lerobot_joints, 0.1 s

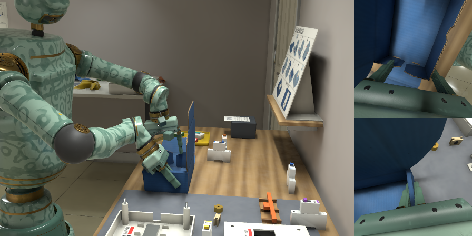R joints 74 29 -91 108 53 -96 114, 549 -98 37, 64 -2 -77, 0 -100 3, 8. L joints 78 30 -81 106 97 -110 21, 488 102 63, 16 0 -99, -99 -2 -16, 95. Torso joints 271. Base. Camera 679 -1213 533, -11 96 -25, 99 12 1
{"right_j1.pos": 73.7, "right_j2.pos": 29.3, "right_j3.pos": -91.0, "right_j4.pos": 107.6, "right_j5.pos": 52.7, "right_j6.pos": -96.1, "right_j7.pos": 114.1, "right_grip.pos": 8, "left_j1.pos": 77.8, "left_j2.pos": 29.7, "left_j3.pos": -81.2, "left_j4.pos": 106.1, "left_j5.pos": 96.8, "left_j6.pos": -109.7, "left_j7.pos": 20.6, "left_grip.pos": 87, "t1.pos": 270.9, "forward.pos": 0.0, "left.pos": 0.0, "turn_left.pos": 0.0}

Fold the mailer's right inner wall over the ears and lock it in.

{"right_j1.pos": 73.7, "right_j2.pos": 29.2, "right_j3.pos": -91.0, "right_j4.pos": 107.7, "right_j5.pos": 53.0, "right_j6.pos": -96.7, "right_j7.pos": 114.1, "right_grip.pos": 0, "left_j1.pos": 77.7, "left_j2.pos": 29.6, "left_j3.pos": -81.2, "left_j4.pos": 105.6, "left_j5.pos": 97.0, "left_j6.pos": -109.6, "left_j7.pos": 20.3, "left_grip.pos": 87, "t1.pos": 270.9, "forward.pos": 0.0, "left.pos": 0.0, "turn_left.pos": 0.0}
